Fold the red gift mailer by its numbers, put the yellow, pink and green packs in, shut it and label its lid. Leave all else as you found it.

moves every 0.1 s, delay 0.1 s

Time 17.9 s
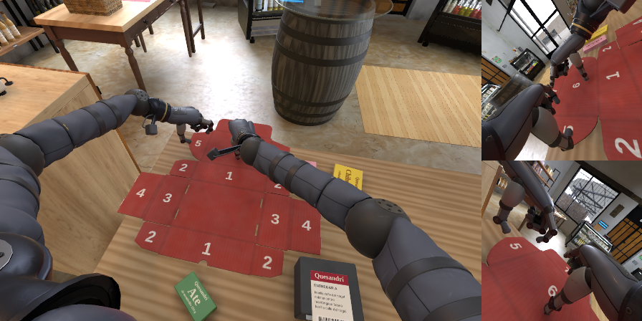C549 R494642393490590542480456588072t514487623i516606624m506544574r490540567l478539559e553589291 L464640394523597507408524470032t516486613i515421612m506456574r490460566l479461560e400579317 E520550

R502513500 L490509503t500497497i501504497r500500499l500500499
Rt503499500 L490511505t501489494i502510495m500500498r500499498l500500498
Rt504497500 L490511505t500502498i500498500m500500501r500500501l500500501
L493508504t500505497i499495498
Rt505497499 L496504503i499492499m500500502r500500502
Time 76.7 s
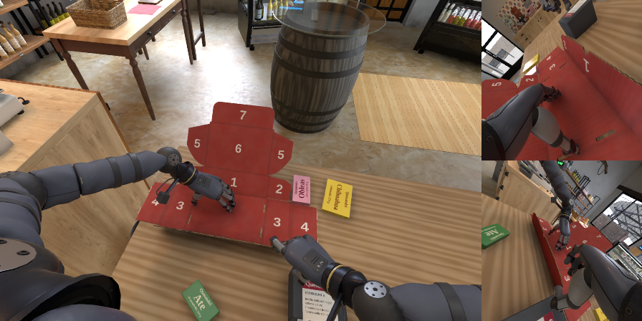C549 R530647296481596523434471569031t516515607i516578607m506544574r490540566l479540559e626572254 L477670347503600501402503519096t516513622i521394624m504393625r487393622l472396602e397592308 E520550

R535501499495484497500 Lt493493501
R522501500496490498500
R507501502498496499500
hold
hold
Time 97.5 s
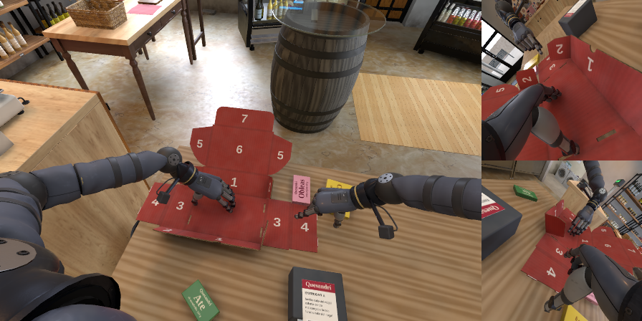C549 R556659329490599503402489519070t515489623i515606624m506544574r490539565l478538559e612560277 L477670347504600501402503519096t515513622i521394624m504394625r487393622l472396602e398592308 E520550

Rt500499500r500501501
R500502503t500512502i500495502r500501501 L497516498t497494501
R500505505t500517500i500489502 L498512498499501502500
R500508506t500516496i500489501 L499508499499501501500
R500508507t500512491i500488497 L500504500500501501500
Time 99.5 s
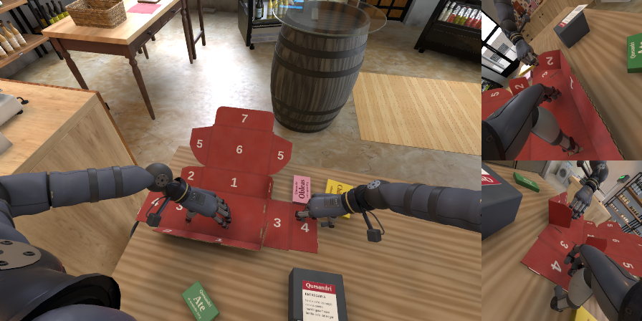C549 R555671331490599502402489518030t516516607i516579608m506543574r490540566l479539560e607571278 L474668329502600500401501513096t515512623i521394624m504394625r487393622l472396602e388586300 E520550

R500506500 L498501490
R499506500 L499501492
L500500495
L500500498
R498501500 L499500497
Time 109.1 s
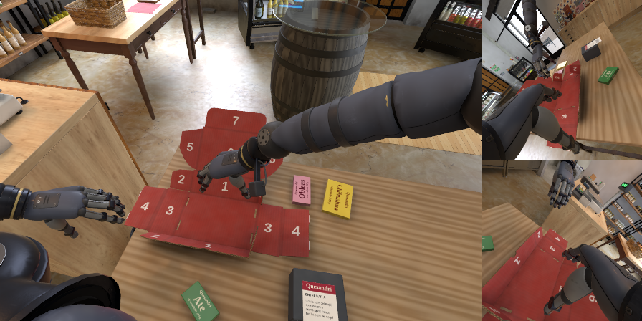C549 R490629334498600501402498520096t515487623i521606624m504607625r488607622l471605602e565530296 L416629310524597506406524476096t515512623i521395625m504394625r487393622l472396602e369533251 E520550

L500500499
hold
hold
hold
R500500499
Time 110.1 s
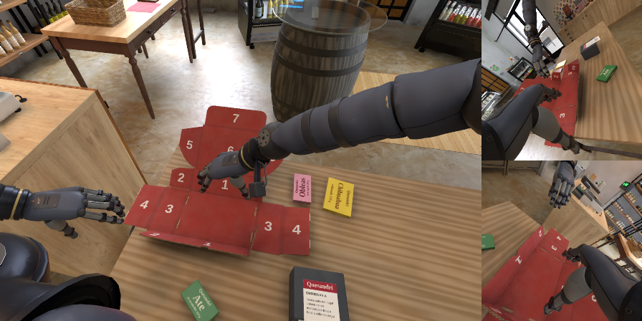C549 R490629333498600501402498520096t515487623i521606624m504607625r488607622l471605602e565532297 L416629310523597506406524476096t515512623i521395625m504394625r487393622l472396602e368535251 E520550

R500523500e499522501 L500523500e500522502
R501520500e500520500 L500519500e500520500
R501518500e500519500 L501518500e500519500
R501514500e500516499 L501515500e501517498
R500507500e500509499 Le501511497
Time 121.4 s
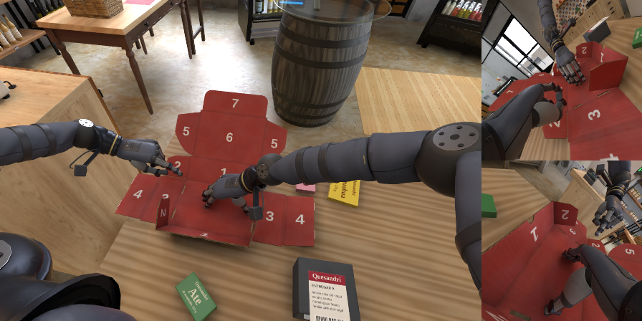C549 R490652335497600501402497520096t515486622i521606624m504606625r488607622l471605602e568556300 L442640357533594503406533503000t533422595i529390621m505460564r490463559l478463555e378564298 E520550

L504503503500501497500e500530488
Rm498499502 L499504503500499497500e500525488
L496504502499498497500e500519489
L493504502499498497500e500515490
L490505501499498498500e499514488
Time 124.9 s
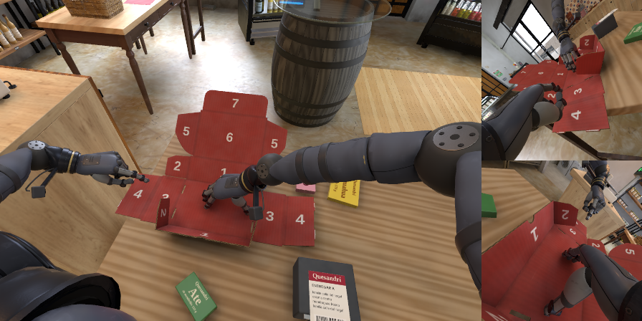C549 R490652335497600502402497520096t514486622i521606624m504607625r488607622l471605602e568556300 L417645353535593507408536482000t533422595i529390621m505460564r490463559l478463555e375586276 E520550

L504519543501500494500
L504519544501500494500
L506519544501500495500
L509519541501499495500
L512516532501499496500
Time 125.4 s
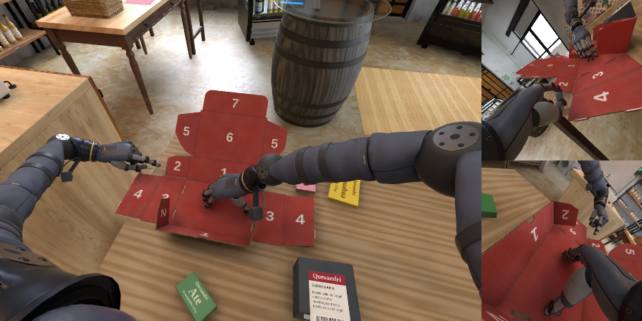C549 R490652335497600501402497520096t515486622i521606624m504607625r488607622l471605602e569556300 L421654375545589509413546482000t533422595i529390621m505460564r490463559l478463555e395598300 E520550

Rm499499502 L513510516
L511502503
L507494495
L504489491i500501501
Rm498498502 L505487489
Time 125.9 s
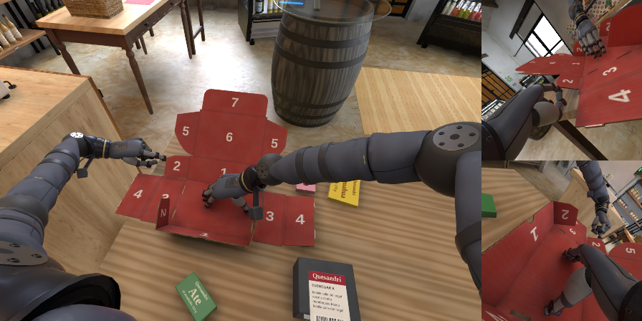C549 R490652335497600502402497520096t515486622i521606624m504607625r488607622l471605602e569556300 L426653375546588510413547482000t533422595i528392622m505460564r490463559l478463555e395599298 E520550

L506486487i500499500
L509486486499499501500i501496499
L511487486498497504500
L512488486498495506500i501496498e476482476
L512488486497493509500i501497498
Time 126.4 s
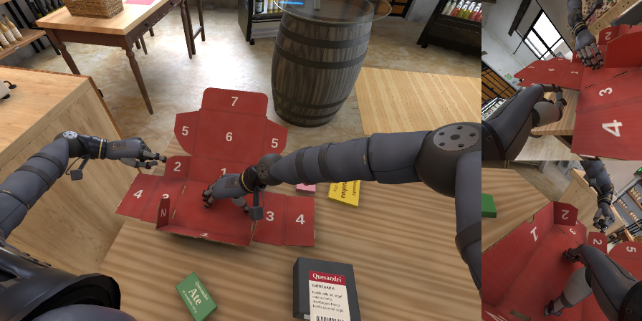C549 R490652335497600501402497520096t515486622i521606624m504606625r488607622l471605602e569556300 L431645367541591510412542478000t533422595i529390622m505460564r490463559l478463555e383594285 E520550

Rm498499503 L513488485496492511500
L515489484496491512500
L517492483495490513500i501499500
L522494485495489512500
Rm498499501 L528497489495489510500
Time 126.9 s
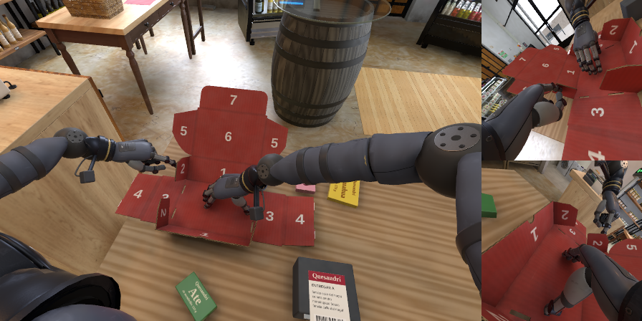C549 R490651335496600502402496520096t515487622i521606624m504606626r488607622l471605602e569557300 L439639357517598508411519459000t533422595i529389621m505460564r490463559l478463555e372572281 E520550

L529501494495488507500i501500500
L528505502496487504500e506507512
L528509508498486502500i500501500e510540502
L527516511499484501500
Rm498499501 L523519511499484500500
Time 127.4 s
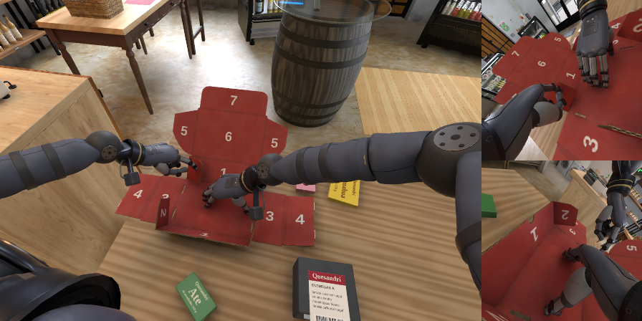C549 R490651335496600502402496520096t515487622i521606624m504606626r488607622l471605602e569556300 L454642357507600505423509437000t533422595i529391621m505460564r490463559l478463555e376578287 E520550

L513513508500490500500
L500504504500498500500i500498500
L486495499500507500500
L475489496500514499500i500499500
L469488496501516499500i500499499e484451498
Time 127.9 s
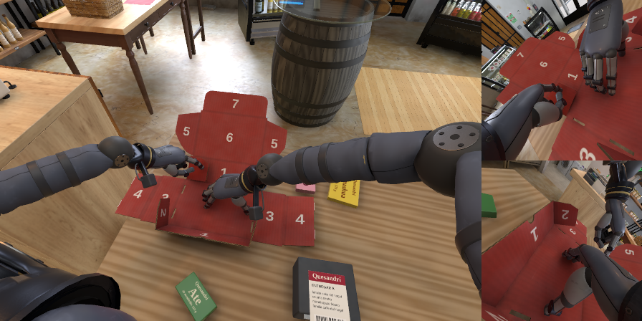C549 R490651335497600501402497520096t515486622i521606624m504607625r488607622l471605602e569556300 L452642356508600505421509439000t533422595i529389621m505460564r490463559l478463555e375574287 E520550

L468489497501515498500i500501500e489460496
L473494498500512498500e493476494
L480496498501508498500e495499486
L481498497501505498500e496517478
L480499497500504498500e497521476
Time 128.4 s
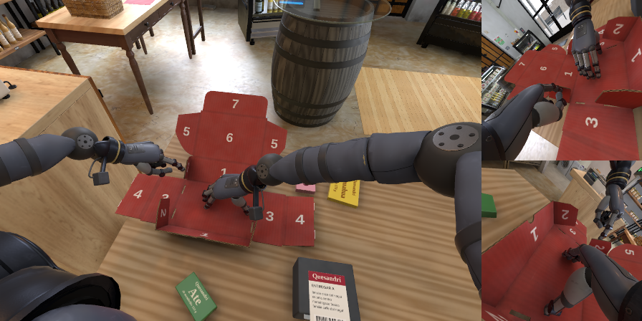C549 R490651335497600501402497520096t515487622i521606624m504607625r488607622l471605602e568556300 L439637353512599507412514455000t533422595i529390621m505460564r490463559l478463555e370567280 E520550

L481494493501503497500e499526469
L481486481501499495500e501533452
L484482476500495497500
L496486485497490501500
L510493497493487504500e498495498
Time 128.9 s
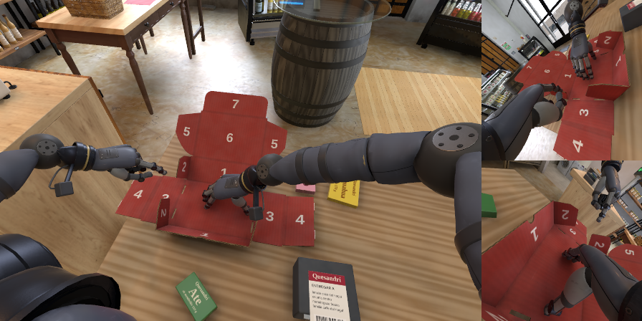C549 R490652335497600502402497520096t514487622i521606624m503607625r488607622l471605602e569557300 L432630345516598508415518450000t533422595i529390621m505460564r490463559l478463555e370578261 E520550

L517497504492485505500e498493510
L517498506492485506500e497488517
Rm498498502 L517498505492486506500
L517497504492485505500
L517497504492485505500
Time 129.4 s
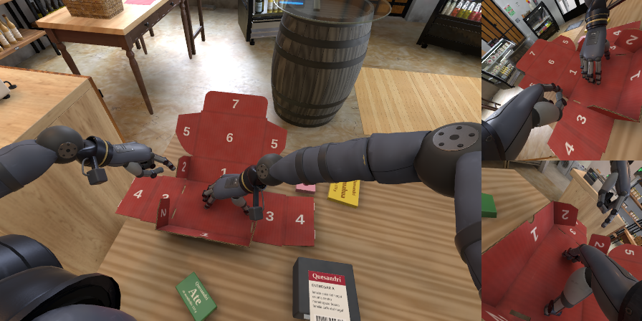C549 R490652335497600502402497520096t515486622i521606624m504606625r488607622l471605602e569556300 L441628344505600497431501428000t533422595i529390621m505460564r490463559l478463555e369571271 E520550

L517498505491485505500
L516499505491485505500
L515499505492485506500
L515498505492485506500
L516498505492485505500
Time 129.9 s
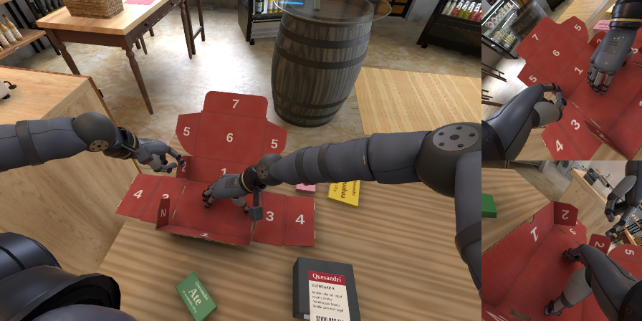C549 R490652335497600502402497520096t515486622i521606624m504606625r488607622l471605602e569556300 L449626345496598482454482413000t533422595i529390621m505460564r490463559l478463555e374550293 E520550

L516498505492485505500
L516498505492485505500e531467537
L516499505492485505500e531474533
L513500504493487504500e528482526
L507500504496493502500e515491513
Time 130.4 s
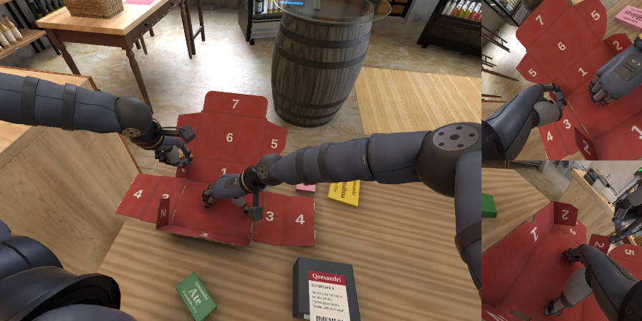C549 R489652335497600501402496520096t515486622i521606624m504606625r488607622l471605602e568556300 L458624345494594467481467408000t533422595i529390621m505460564r490463559l478463555e390532312 E520550

hold
hold
hold
Rt499506501m499498502
hold
Lt500507508i499497499m500500504
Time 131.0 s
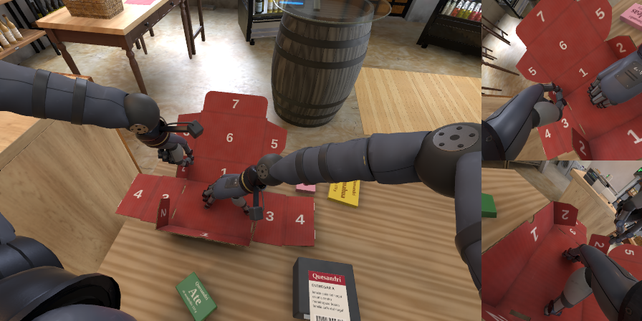C549 R490652335497600501402497520096t515487622i521606624m504607625r488607622l471605602e568556300 L458624346494594467483466408000t533422595i529390621m505460564r490463559l478463555e390531312 E520550

Lt500534527i497491495m500494525r500501512l500500502
Rm498498502 Lt492577529i494485489m499465547r498483543l500499527
Lt488598508i493484488m499421542r497439554l496468550
Lt484580488i495489490m499421520r496408531l491424535
Rt498506501 Lt489546481r499424503l490418506
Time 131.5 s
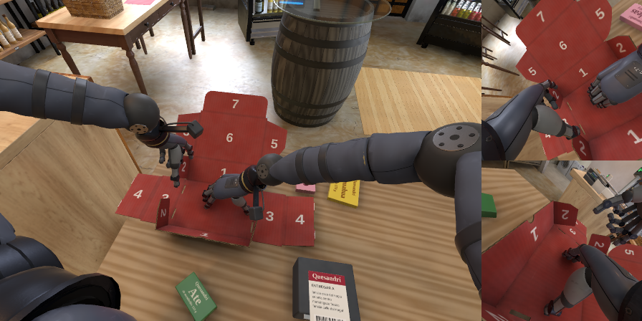C549 R490652335497600502402497520096t515487622i521606624m504607625r488607622l471605602e568556300 L458624346494594467483466408096t522518619i522372609m504393617r487410617l473433605e390531312 E520550

Lt495518487m500479493l496446483
Lm500490495r501488493l501482486
Lt498502498l501493493
hold
hold
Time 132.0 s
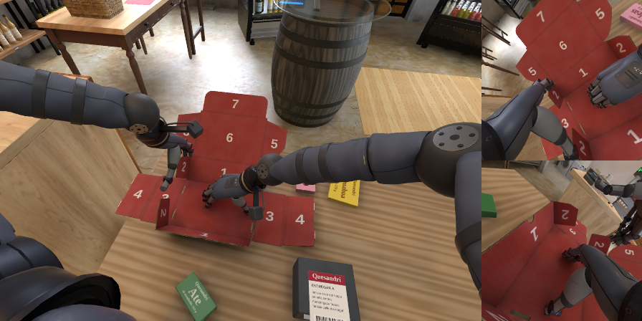C549 R490652335497600502402497520096t515487622i521606624m504607625r488607622l471605602e568556300 L458624346494594467483466408096t516537608i521371607m504370608r487369604l470379588e390531312 E520550

Ll499496495
Lt500500499
hold
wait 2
Rm498497502
hold
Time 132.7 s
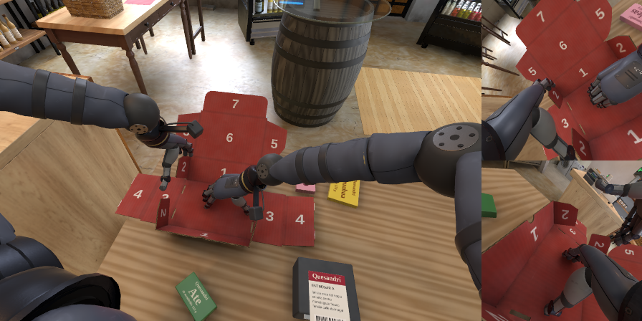C549 R490652335497600502402496520096t515486622i521606624m504607625r488607622l471605602e569556300 L458624346494594467483466408096t515536606i521371607m504370608r487369604l469375584e390531313 E520550

hold
hold
hold
hold
hold
hold
hold
hold
Rt497506501
hold
hold
hold
hold
Rt498506501
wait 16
Rm498497501 L497512504
L495522506e508501508
L496526505e514497512
Rm498497502 L499523504e517495513
L500522503e517497513
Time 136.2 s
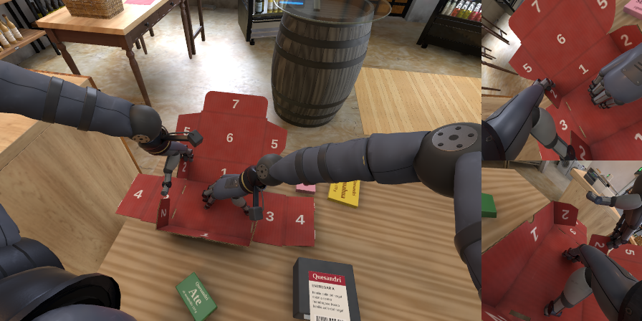C549 R490652335497600501402497520096t515486622i521606624m504606625r488607622l471605602e568556300 L457633346494594466482466408096t515536606i521371607m504369608r487369604l469375584e395530317 E520550

L500521502e513502511
L500519498499499500500e510502509
L501515495498498499500e509499507
L501509489496497498500e505499503
Rm498497503 L500505485495497498500
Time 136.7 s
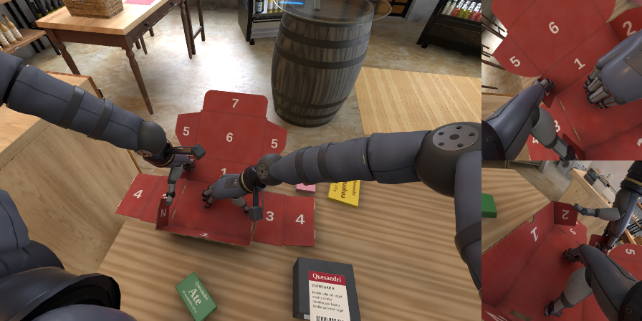C549 R489652335497600501402497520096t515486622i521606624m504607625r488607622l471605602e568556300 L458640343496593464484464408096t515536606i521371607m505369608r487369604l469375584e401530321 E520550

L499503483494497498500
L498501482493497498500m499501501
L498501483493497498500r502501501
L498502483493497498500m498501501
Rm499497502 L497504483494496498500
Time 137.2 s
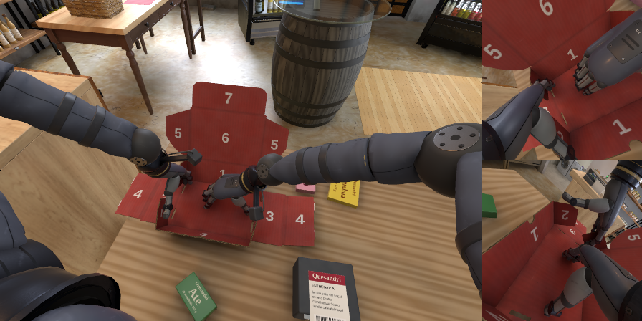C549 R490652335496600502402496520096t515486622i521606624m504606626r488607622l471605602e569556300 L457640332502589454488454412096t515536606i521371607m505370609r486367603l469375584e397531318 E520550

L498507484494496498500m498500500r503503502
L498511489494498500500r504503502
L498514494495500502500r505504503
L498516498497501503500r506505503
L498515499498501502500
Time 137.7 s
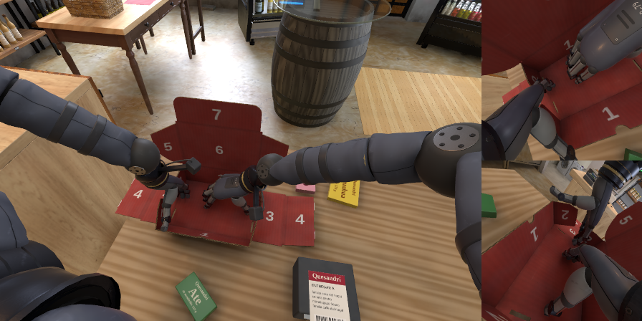C549 R489652335497600502402496520096t515487622i521606624m504607626r488607622l471605602e568557300 L457644327501586449491449414096t515536606i521371607m504372608r486368604l469375584e399533321 E520550

L497514498m498498500r505504502
Rm499496501 Lm498497501r505504502
Lm498496501r505504502
L497511499
Lm497494501r505503502
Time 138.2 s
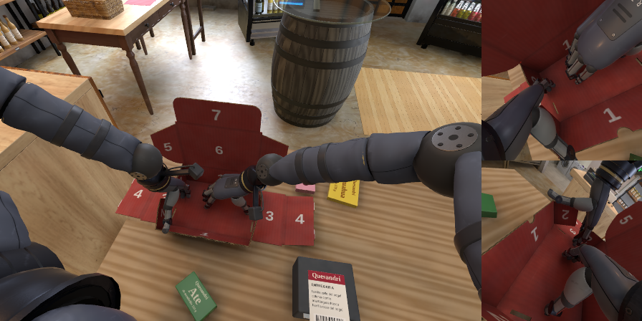C549 R490652335497600502402497520096t514487622i521606624m503607625r488607622l471605602e568556300 L457645327500588452491452413096t515536606i521371607m504373607r487370604l469375584e399534321 E520550

Lr506503502
Lm497493501r506502502
Lm498492500
Rm500496502 Lm497491500
Lr506502501
Lm497490499
Rt499505501m500495502 Lm497489498r506502500
Lm497488498
hold
Rt500505501 Lm497487497
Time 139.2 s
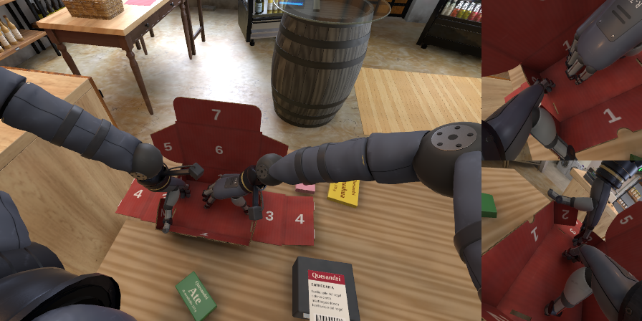C549 R489652335497600502402497520096t514487622i521606624m504607625r488607622l471605602e568556301 L457645327500588452491453412096t515536606i521371607m504373609r487370605l469375584e399534321 E520550

Lm497486497r507501500
Lm497486496
hold
Rm500495503 Lr507501500
Lm498486495
Lm498485495
hold
Rm500494502 Lm497485495
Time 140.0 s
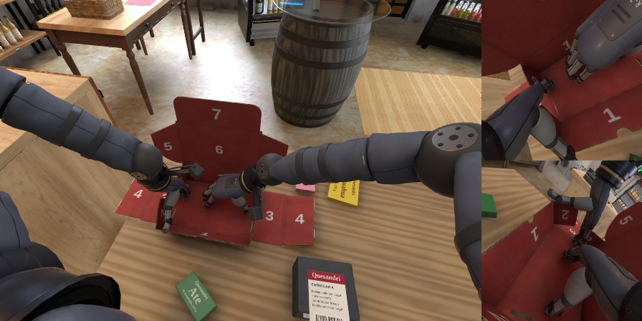C549 R489652336497600502402496520096t514487622i521606624m504607626r488607622l471605602e568557301 L457645327500588452492452412096t515536606i521371607m504372609r487369604l469375584e399534322 E520550

Rt500505501 Lm497485494
hold
Lm497484494
Rm500494501
hold
Lm497484494r507502501
hold
Rt501505501 Lm497484493
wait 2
Lm497484493
Rm500494503 Lr507503502
hold
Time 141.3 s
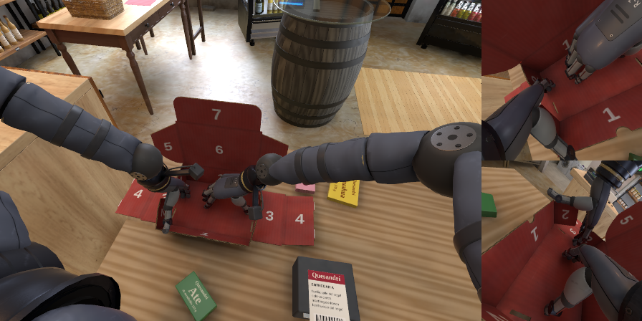C549 R489652336497600502402497520096t515487622i521606624m504607625r488607622l471605602e568556301 L457645327500588452492452413096t515536606i521371607m504371608r487368604l469375584e399534322 E520550

hold
Rm500493502 Lm497484493
hold
Lr507504502
hold
hold
Lr507504502
Rt501505501
hold
Lr507505502
hold
hold
Rm500493502
hold
Lm496483493
hold
hold
Rm500492502
hold
Lm497483492
hold
hold
Lr507505503
Rt502505501
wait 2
Re501513499
Re506517497 Lm496483492
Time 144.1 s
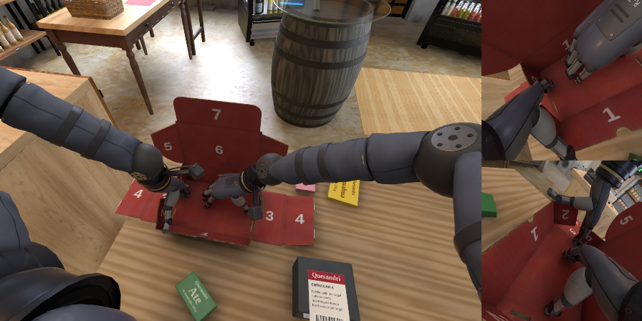C549 R489652336497600502402497520096t515487622i521606624m504607625r488607622l471605602e569558300 L457645327499588452492452413096t515536606i521371607m504371608r487369604l469375584e399534322 E520550

Re508523496
Re509526495
Re510528493
Re509530492
Rt501505501e508533490
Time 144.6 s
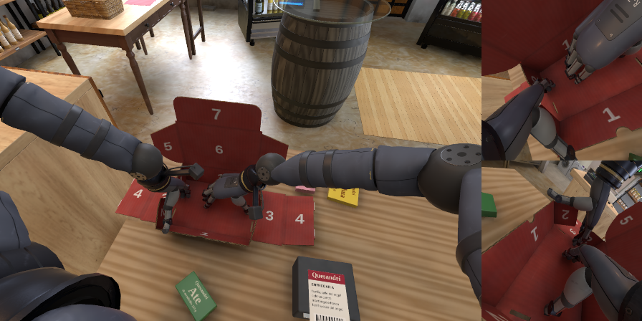C549 R489652336497600502402497520096t515486622i521606624m504606625r488607622l471605602e575568297 L457645327499588452492452413096t515536606i521371607m504371608r487369604l469375584e399534321 E520550

Rm500492503e506535489 Lr507506503
Re505537487
Re502538486
Re499538484
Re496538483
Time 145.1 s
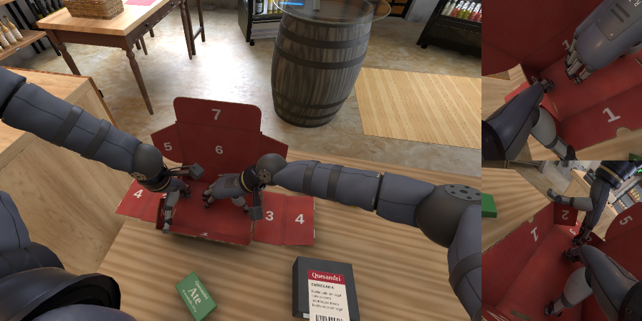C549 R489652335496600502402496520096t515487622i521606624m504606626r488607622l471605602e578585291 L457645327499588452492452413096t515536606i521371607m504371608r487369604l469375584e399534322 E520550

Rm501492502e493537482
R501503501e496523488
R501483501
R499465501499502499500t501501501m501493501
R498456499500506500500t500498501m500504499 Lm497482492
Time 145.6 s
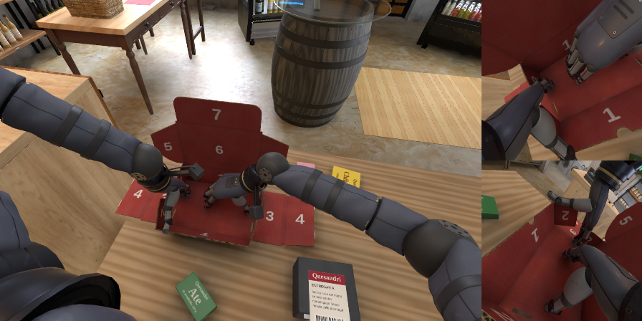C549 R490646334498600501402498520096t516491623i521606624m505599628r488607622l471605602e580591286 L457645326500588452491452412096t515536606i521371607m504372608r487370604l469375584e399534321 E520550

R498463495500510501500t499497500m499507498
R496473492500512503500e504516489
R494480490501514504500e483557468
R497484490501516503500e461575455 Lr507505503
R498488485500517502500e447570448
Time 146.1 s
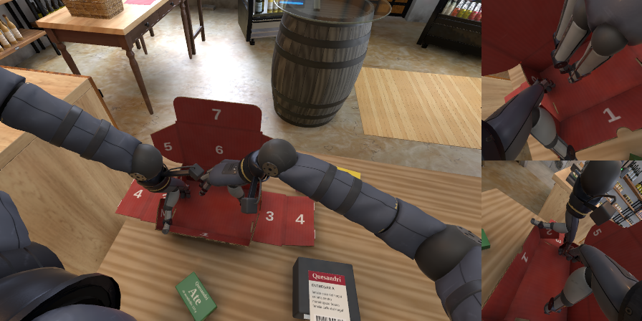C549 R488629329493600504409493541096t515488623i521606624m504606626r488607622l471605602e575607276 L457645326499588452492452412096t515536606i521371607m504372608r487370604l469375584e398534321 E520550

R496497473500516501500e442559442
R493505465500516500500m500501500e445546437 Lm496482492
R493511462500514500500e453534436
R491518469499509501500e471523447 Lr507505503
R501502506499501499500 L498502504499500500500
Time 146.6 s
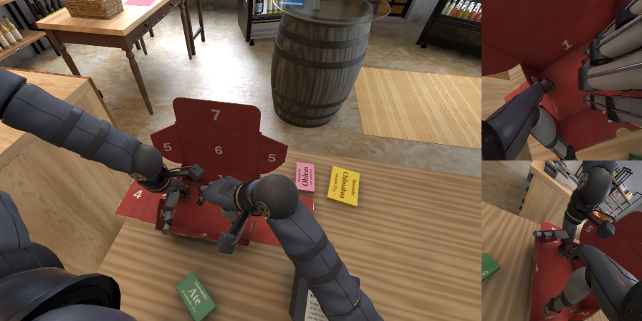C549 R487627318492599507421490561096t515488623i521606624m504606626r488607622l471605602e556626256 L457645327499588452492452413096t515536606i521371607m504371608r487369604l469375584e399534322 E520550

hold
L500504501497500499500
R500501500 Lm497501500r505501500
Lm497504503r505501500
R499502503 Lm497507504r504501500
